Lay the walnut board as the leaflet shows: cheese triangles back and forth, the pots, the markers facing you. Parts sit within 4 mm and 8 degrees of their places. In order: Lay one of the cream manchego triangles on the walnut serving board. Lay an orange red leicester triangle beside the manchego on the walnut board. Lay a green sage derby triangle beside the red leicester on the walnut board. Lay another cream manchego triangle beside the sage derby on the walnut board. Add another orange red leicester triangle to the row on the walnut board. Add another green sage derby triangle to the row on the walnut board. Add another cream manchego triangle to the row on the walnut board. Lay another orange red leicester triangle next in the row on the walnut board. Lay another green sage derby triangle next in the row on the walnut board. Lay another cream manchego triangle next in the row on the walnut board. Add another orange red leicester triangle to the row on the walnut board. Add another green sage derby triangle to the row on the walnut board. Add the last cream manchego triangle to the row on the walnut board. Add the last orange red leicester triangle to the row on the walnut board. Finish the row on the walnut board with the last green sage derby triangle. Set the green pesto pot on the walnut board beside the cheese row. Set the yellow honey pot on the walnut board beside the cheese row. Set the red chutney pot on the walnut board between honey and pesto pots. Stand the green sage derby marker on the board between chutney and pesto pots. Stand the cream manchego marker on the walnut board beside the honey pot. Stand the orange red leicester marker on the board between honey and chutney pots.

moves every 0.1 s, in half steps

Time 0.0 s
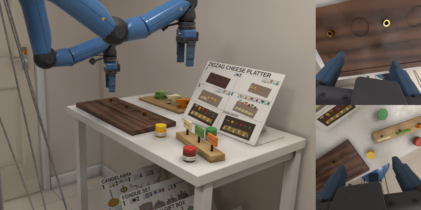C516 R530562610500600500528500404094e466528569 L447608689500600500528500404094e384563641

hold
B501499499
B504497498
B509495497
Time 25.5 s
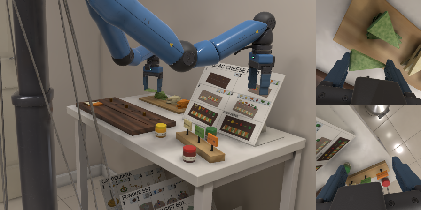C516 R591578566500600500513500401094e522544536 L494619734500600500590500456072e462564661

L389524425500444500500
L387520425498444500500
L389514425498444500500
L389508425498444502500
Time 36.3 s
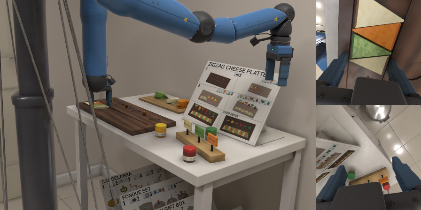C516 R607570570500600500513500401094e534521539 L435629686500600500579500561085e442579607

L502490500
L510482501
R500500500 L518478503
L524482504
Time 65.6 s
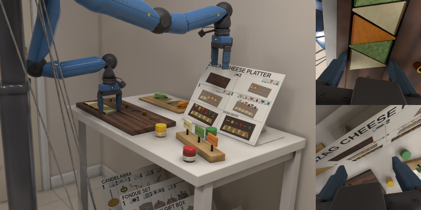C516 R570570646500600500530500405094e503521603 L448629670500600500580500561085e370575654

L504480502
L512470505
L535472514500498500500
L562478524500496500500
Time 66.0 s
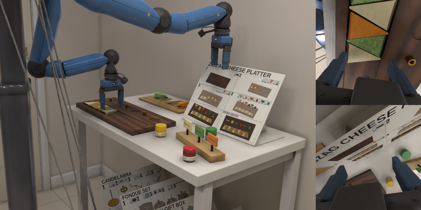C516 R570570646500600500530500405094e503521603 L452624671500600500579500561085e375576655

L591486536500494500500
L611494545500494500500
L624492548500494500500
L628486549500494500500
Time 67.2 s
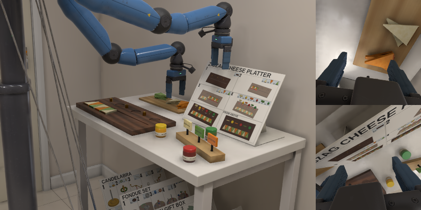C516 R570570646500600500530500405094e503521603 L528617701499600500570501571085e453560677

L543500517
L521500509
hold
hold
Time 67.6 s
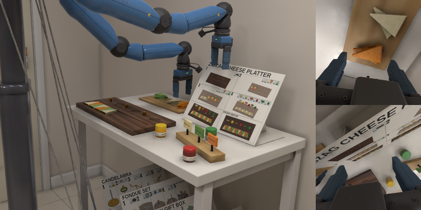C516 R570570646500600500530500405094e503521603 L535617703500600500569500572085e459554679

hold
hold
L502508498500494500500
L502516496500488500500
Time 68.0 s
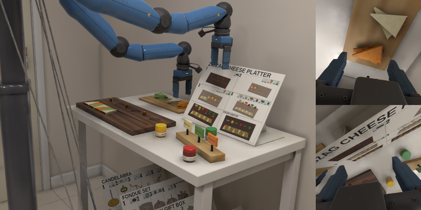C516 R570570646500600500530500405094e503521603 L535617703500600500568500574085e459554679

L502522496500478500500
L500528494500472500500
L502528496500476500500
L502526498500484500500
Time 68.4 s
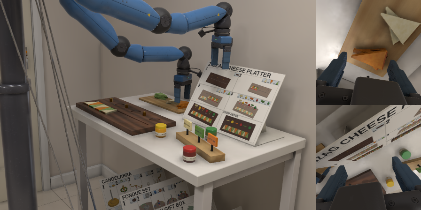C516 R570570646500600500530500405094e503521603 L535623702500600500554500584085e460553679

L500520498
L500514498500498500500
L500508500
L500504500500500500486
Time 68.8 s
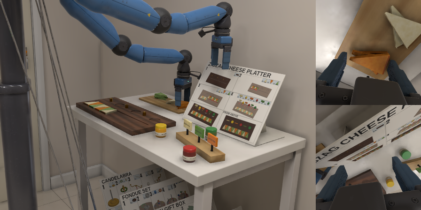C516 R570570646500600500530500405094e503521603 L535627702499600500551500586085e461552679

hold
hold
hold
hold
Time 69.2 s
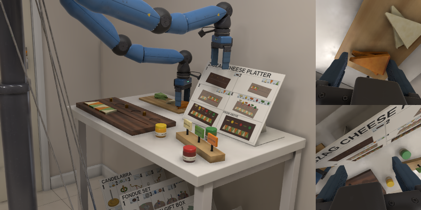C516 R570570646500600500530500405094e503521603 L535627702499600500551500586074e461552679

hold
L498498500
L498494500
L496488498
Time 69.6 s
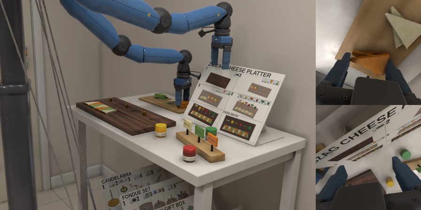C516 R570570646500600500530500405094e503521603 L535626702499600500551500586072e461553679

L487478493500502500500
L473470486500504498500
L446478476500508500500
L421494463500510500500
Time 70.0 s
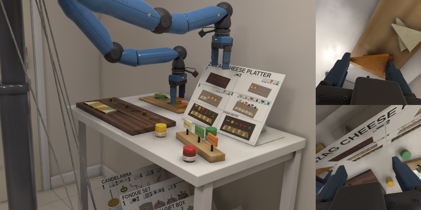C516 R570570646500600500530500405094e503520603 L527622698500600500555500584072e452560676

L403504452500512500500
L390510445500514502500
L384512444500516502500
L382510444500516502500
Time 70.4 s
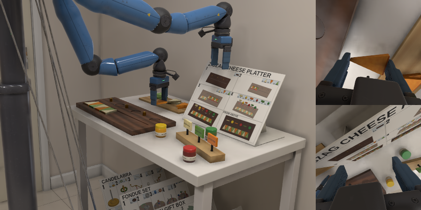C516 R570570646500600500530500405094e503520603 L503623686500600501563499577072e429574668

L382506444498516502500
L382504444498516500500
L382502444500516500500
L382502444500516502500
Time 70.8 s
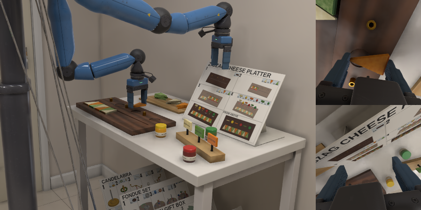C516 R570570646500600500530500405094e503520603 L477624674501600501572499569072e403580661

L386502446500514502500
L394502449498514502500
L415500458498512502500
L438500470500508500500
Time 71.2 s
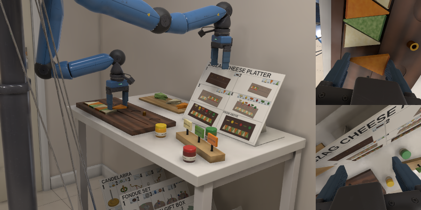C516 R570570646500600500530500405094e503520603 L456624664500600500578500562072e379578658

L463502482500504500500
L481502491
L494500496498502502500
hold
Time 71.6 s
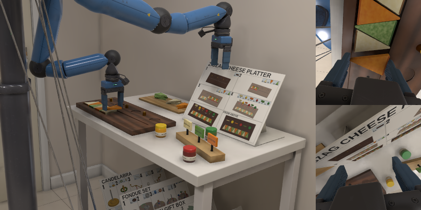C516 R570570646500600500530500405094e503520603 L452624663500600500580500561072e373576658

hold
hold
L500508498
L500516496500498498500
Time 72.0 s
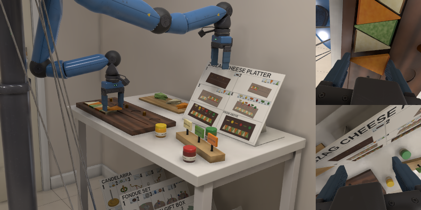C516 R570570646500600500530500405094e503521603 L453625662500600500579500561072e374576658

L500518498
L498516500
L500514502
L498510504
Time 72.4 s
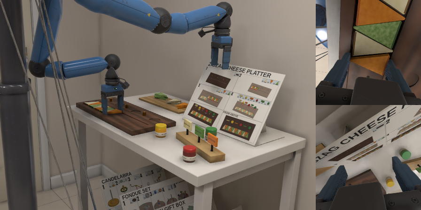C516 R570570646500600500530500405094e503521603 L452629663500600500579500561072e373576658

L500506504
L500502502502500500513
L500500500
hold
hold
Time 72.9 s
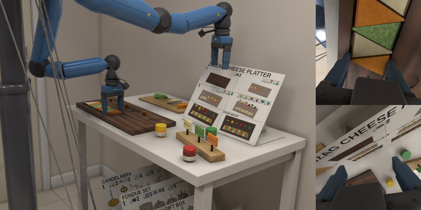C516 R570570646500600500530500405094e503521603 L452629663500600501579500561072e373576658

hold
hold
hold
hold
hold
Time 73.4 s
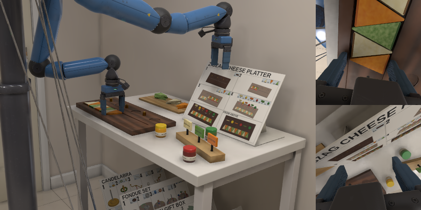C516 R570570646500600500530500405094e503521603 L452629663500600501579500561085e373576658

L500496500
L500488502500502500500
L507476510500508500500
L515470521500514500500
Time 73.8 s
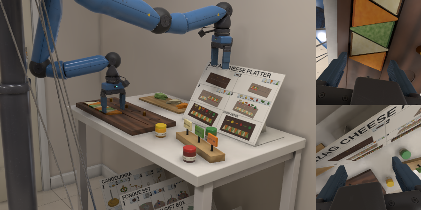C516 R570570646500600500530500405094e503521603 L453626664500600500582500558085e374576658

L529476540500524500500
L542486561500538500500
L558494580500550500500
L566496592500558500500
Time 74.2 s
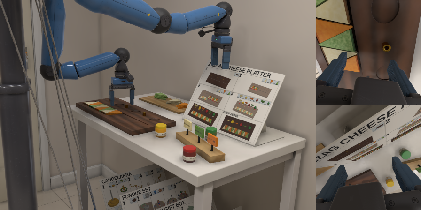C516 R570570646500600500530500405094e503521603 L464623679501600500596500530085e386579656

L571496599502562500500
L573494603502566500500
L573490603502566500500
L573488603502566500500
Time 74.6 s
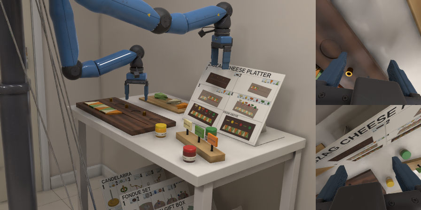C516 R570570646500600500530500405094e503521603 L480622702500600500598500481085e408579664

L575486603502566500500
L575486603502566500500
L573486603502566500500
L573486601500564500500
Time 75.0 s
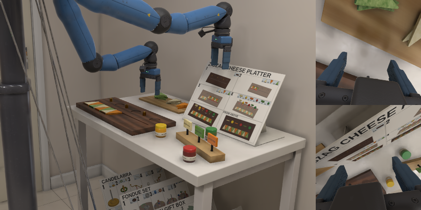C516 R570570646500600500530500405094e503521603 L496619725500600500576500436085e428573679

L571488595500560498500
L562490586502554498500
L549492567502544498500
L535494546502532500500
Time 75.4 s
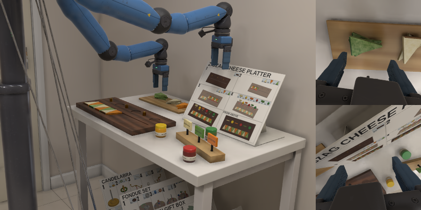C516 R570570646500600500530500405094e503521603 L508617742500600499548499412085e443561693

L522496527502518500500
L511498511502508498500
L502500504
hold
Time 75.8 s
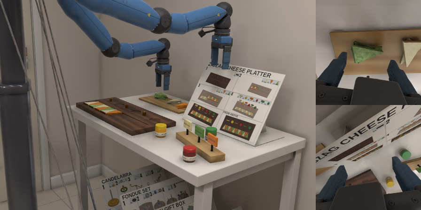C516 R570570646500600500530500405094e503521603 L510617744500600500542500409085e446557696

L500500500500500500500
hold
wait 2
L500498498
L500502498500496500500
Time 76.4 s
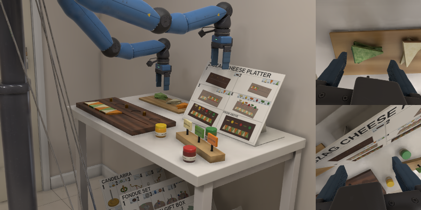C516 R570570646500600500530500405094e503521603 L510617744500600500542500409085e447557696

L500510500500490500500
L500518500500480500500
L500524500500466500500
L500528500500464502500
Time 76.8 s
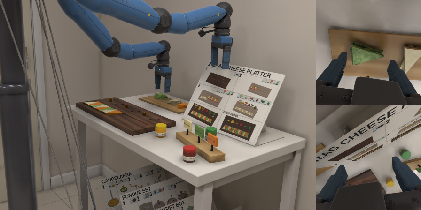C516 R570570646500600500530500405094e503521603 L511621744500600500556500417085e447557696

L500528500500474502500
L498522500502486500500
L498516500
L500512500
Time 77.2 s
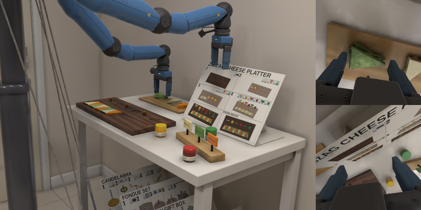C516 R570570646500600500530500405094e503521603 L510626744499600500566501425085e447556697

L500506500
L500502500500500500486
hold
hold
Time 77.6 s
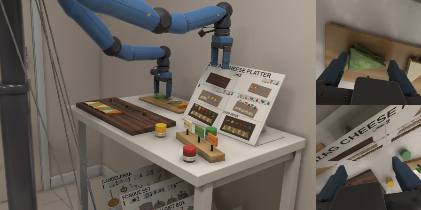C516 R570570646500600500530500405094e503521603 L511627745499600500566501425085e448556697

hold
hold
hold
L498496500
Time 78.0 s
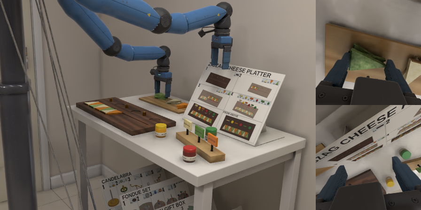C516 R570570646500600500530500405094e503521603 L511627745499600500566501425072e448556697

L498490498
L495482492500498500497
L491472483500492500496
L480472467500484500508
